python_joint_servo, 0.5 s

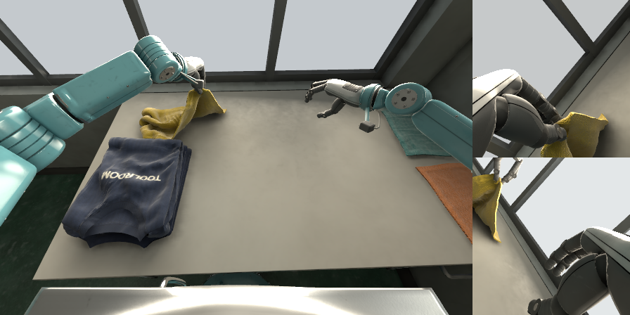R joints 57 56 -50 90 92 -31 -28, 624 -250 926, 36 30 -89, 68 57 46, 47, tips 15 16 124, 21 78 125, 4 78 125. L joints 80 28 -69 81 39 -56 42, 691 118 946, 25 -6 -97, -94 24 -25, 2, tips 14 -37 125, 19 -54 126, 4 -54 126. Torso joints 262. Base. Head 0 55. Camera 158 0 1306, 57 0 -82, 0 -100 0
right.servo_j([0.994, 0.969, -0.868, 1.576, 1.610, -0.548, -0.484])
right.gripper.move(0.047)
right.move_thumb(0.015, 0.016, 0.124)
right.move_index(0.021, 0.078, 0.125)
right.move_middle(0.004, 0.078, 0.125)
left.servo_j([1.401, 0.491, -1.212, 1.416, 0.684, -0.984, 0.733])
left.gripper.move(0.002)
left.move_thumb(0.014, -0.037, 0.125)
left.move_index(0.019, -0.054, 0.126)
left.move_middle(0.004, -0.054, 0.126)
torso.move(0.262)
base.move(0.000, 0.000, 0.000)
head.move(0.001, 0.959)

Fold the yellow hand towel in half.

right.servo_j([0.799, 1.016, -0.662, 1.554, 2.047, -0.700, -1.013])
right.move_thumb(0.015, 0.017, 0.124)
left.servo_j([1.515, 0.400, -1.202, 1.513, 0.642, -1.129, 0.844])
left.gripper.move(0.000)
left.move_thumb(0.018, -0.062, 0.115)
left.move_index(0.019, -0.039, 0.119)
left.move_middle(0.005, -0.045, 0.122)
torso.move(0.261)
head.move(0.003, 0.957)
